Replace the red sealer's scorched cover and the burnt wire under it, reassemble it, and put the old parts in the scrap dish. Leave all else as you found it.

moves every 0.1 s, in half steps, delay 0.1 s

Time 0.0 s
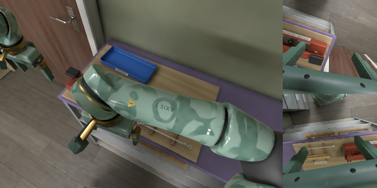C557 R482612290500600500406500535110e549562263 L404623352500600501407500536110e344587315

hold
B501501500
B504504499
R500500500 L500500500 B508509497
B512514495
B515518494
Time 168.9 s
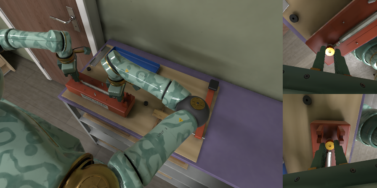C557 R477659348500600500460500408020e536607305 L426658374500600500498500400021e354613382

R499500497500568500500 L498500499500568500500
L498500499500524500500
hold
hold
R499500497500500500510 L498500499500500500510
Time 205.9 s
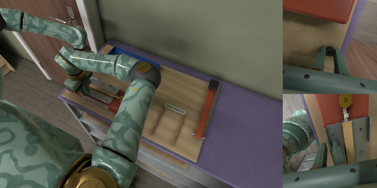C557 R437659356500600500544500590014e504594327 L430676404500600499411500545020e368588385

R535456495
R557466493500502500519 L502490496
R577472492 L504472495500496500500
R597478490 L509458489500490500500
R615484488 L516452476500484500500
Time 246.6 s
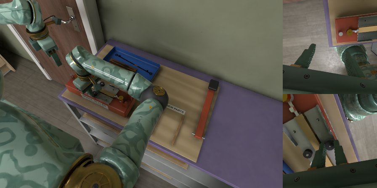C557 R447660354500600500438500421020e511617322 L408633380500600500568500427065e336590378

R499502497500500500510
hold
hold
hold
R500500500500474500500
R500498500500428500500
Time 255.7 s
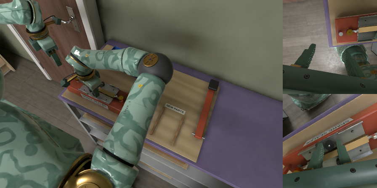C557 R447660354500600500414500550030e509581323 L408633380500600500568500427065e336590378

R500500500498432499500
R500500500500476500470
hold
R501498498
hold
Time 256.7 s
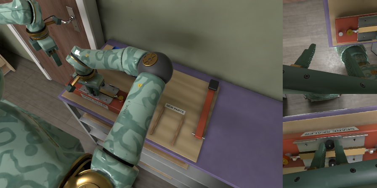C557 R447660354500600500416500554021e509583324 L408633380500600500568500427065e337590378

R498498499502618501500
R498498499502618501500
R498498499502618501500
R498498499502616501500
R497498501502616501500
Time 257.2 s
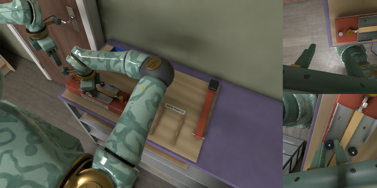C557 R447660354500600500510500600021e511587324 L408633380500600500568500427065e336590378

R497498501502618501500
R497500501502618501500e506532500
R497500501503618499500
R497500501503616499500
R497500501502616501500
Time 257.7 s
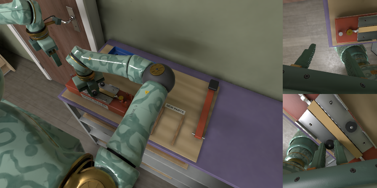C557 R447660354500600500593500536021e512594324 L408633380500600500568500427065e336590378

R497500501502616501500
R499500502503618499500
R499500502503618499500
R500500500500618500500e502540496
R500500500500616500500
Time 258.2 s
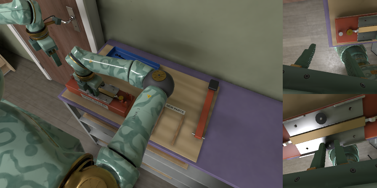C557 R447660354500600500575500433021e513603323 L408633380500600500568500427065e336590378

R500500500500616500500
R500500500503616499500
R500500500503618499500
R501500498500618500500
R499500497500610500500
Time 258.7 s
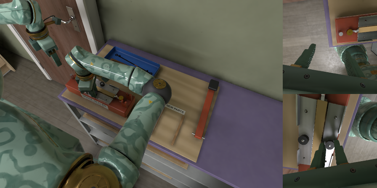C557 R447660354500600500475500403021e512612322 L408634380500600500568500427065e336590378

R499500497500568500500
R499500497500524500500
hold
hold
R499500497500498500510
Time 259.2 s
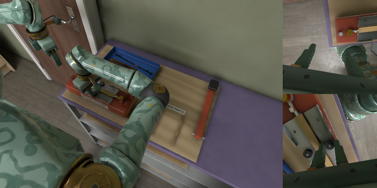C557 R447660354500600500438500422021e512614322 L408633380500600500568500427065e337590378

R499500497500500500509
R499500497500500500500
hold
R500500500500472500500
R500500500500426500500
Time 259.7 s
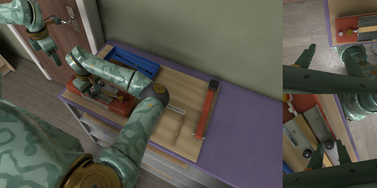C557 R447660354500600500444500417030e512614322 L408633380500600500568500427065e336590378

R503498499500396500500
R501498498499384502500
R500498500499382502500e503472503
R500498500500384500500
R500498500500384500500
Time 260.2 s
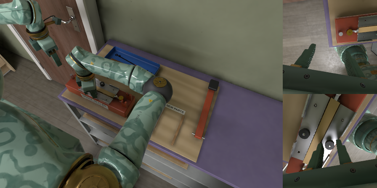C557 R447660354500600500544500410030e513605323 L408634380500600500568500427065e336590378

R500498500500382500500
R500498500499384502500
R501498498497384501500
R500500500500384500500
R498500499500384500500
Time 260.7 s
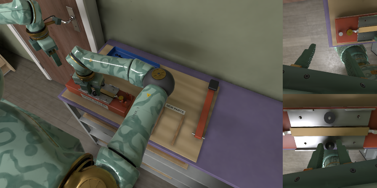C557 R447660354500600500600500498030e513596324 L408633380500600500568500427065e336590378

R499498497500384500500
R500498500499382502500
R500498500499384502500
R500498500500382500500e496482500
R499498497500382500500
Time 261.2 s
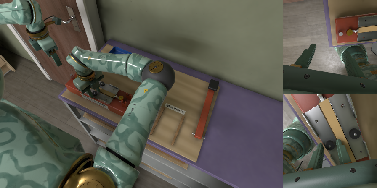C557 R447660354500600500547500588030e511589324 L408633380500600500568500427065e336590378

R501498498498382499500
R500498500498384499500
R500500500500384500500
R500500500499382502500
R500498500499382502500
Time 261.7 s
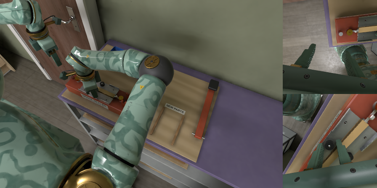C557 R447661354500600500443500582030e510584324 L408633380500600500568500427065e336590378

R498498499500384500500
R499498497500384500500
R501498498498410499500
R501500498498456499500
R500500500500488500470
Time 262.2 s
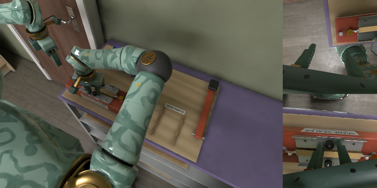C557 R447660354500600499401500511030e508580323 L408633380500600500568500427065e336590378

hold
hold
hold
R498498499500528500500
R498498499500574500500
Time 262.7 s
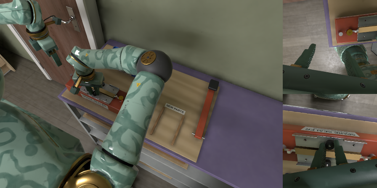C557 R447660354500600500402500519020e508580323 L408633380500600500568500427065e337590378

R498498499502604501500e509516499
R498498499502616501500
R498498499500618500500
R498498499500618500500
R498498499502618501500
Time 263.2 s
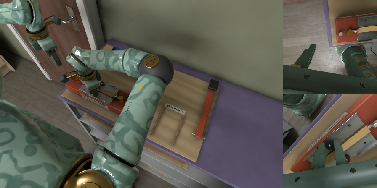C557 R447660354500600499466500594020e510585324 L408633380500600500568500427065e336590378

R498498499502618501500e508528501
R498498499502618501500
R497500501502618501500
R497500501502618501500
R497500501503616499500
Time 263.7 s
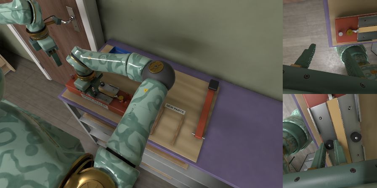C557 R447660354500600500569500572020e512591324 L408633380500600500568500427065e336590378

R497500501501616498500
R497500501500616500500
R497500501502616501500
R499500502503618499500
R500500500503616499500e503536497
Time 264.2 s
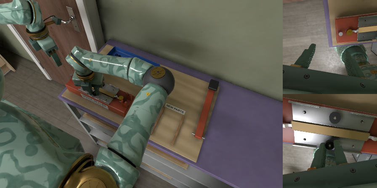C557 R447660354500600500596500472020e513597324 L408633380500600500568500427065e336590378

R500500500503618499500
R500500500502618501500
R500500500502618501500
R500500500500616500500
R500500500500618500500
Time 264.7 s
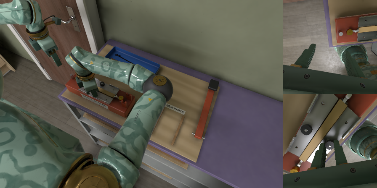C557 R447660354500600500519500402020e513607323 L408633380500600500568500427065e336590378

R501500498500618500500
R499500497501618498500
R499500497501590498500
R499500497500544500500
hold
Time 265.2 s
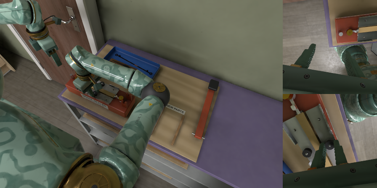C557 R447660354501600500438500421020e512613322 L408633380500600500568500427065e336590378

hold
R499500497500500500510
hold
hold
hold
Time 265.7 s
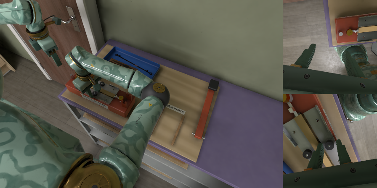C557 R447660354501600500438500422030e512614322 L408633380500600500568500427065e337590378

R500500500500490500500
R500500500499450502500
R500498500499408502500
R501498498500388500500
R501498498500384500500e506470502
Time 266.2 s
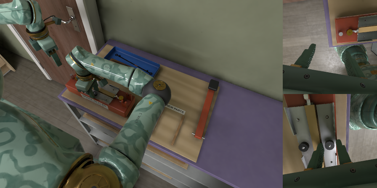C557 R447661354500600500491500400030e512608323 L408633380500600500568500427065e336590378

R500498500499384502500
R500498500499384502500
R500498500500384500500
R500500500500384500500
R500500500500382500500
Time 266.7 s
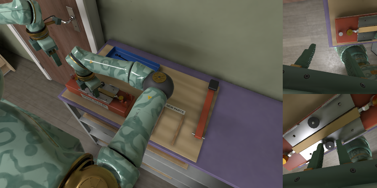C557 R447661354500600500584500446030e513600323 L408633380500600500568500427065e336590378

R500498500499382502500
R501498498497382501500
R499498497500384500500
R498498499500384500500
R500498500500384500500
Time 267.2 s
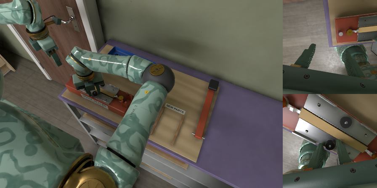C557 R447661354500600500586500551030e512591324 L408633380500600500568500427065e336590378

R500498500499384502500e498484499
R500498500499382502500
R501500498500384500500
R501498498500384500500
R500498500498384499500
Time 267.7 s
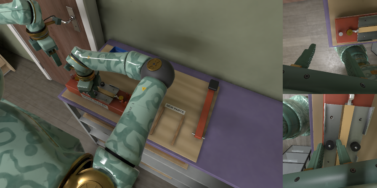C557 R447661354500600500494500600030e511586323 L408633380500600500568500427065e336590378

R500498500498382499500
R498500499500382500500
R498500499499384502500
R501498498498384499500
R501498498500390500500
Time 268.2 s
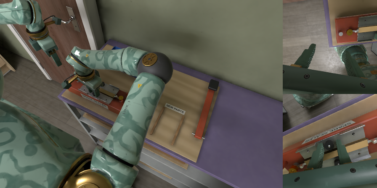C557 R447661354500600500408500540030e508581324 L408633380500600500568500427065e336590378

R500498500500432500500
R500500500500476500470
hold
hold
hold
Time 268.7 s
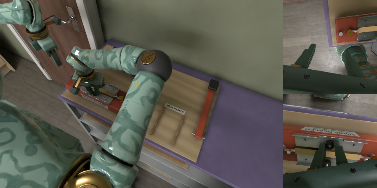C557 R447661354500600500401500511021e508580323 L408633380500600500568500427065e337590378

R498498499500508500500
R498498499500548500500
R498498499500592500500e508520501
R498498499500612500500
R498498499502616501500
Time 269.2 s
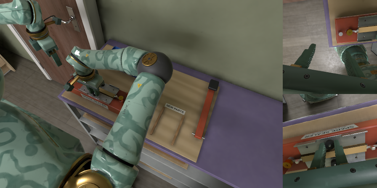C557 R447661354500600500422500562021e509583324 L408634380500600500568500427065e337590378

R498498499502618501500
R498498499502616501500
R498498499502616501500
R498500499502616501500
R497500501502616501500
